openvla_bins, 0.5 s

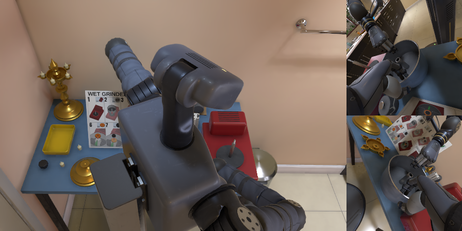R 89 264 1329, -3 66 75, -55 -63 54, 24, tips 15 27 124, 24 66 126, 6 66 125, -10 40 66, -21 39 60. L -23 137 1435, -3 67 74, -56 -63 54, 24, tips 15 -27 124, 24 -66 126, 6 -66 125, -10 -40 66, -22 -39 60. Base. Camera 1254, 3 -67 -75

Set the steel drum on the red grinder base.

128 129 129 128 128 128 49 128 132 128 128 124 128 128 124 128 128 128 128 128 128 128 128 129 129 129 130 129 46 128 123 128 128 133 128 128 132 128 128 128 128 128 128 128 128 128 128
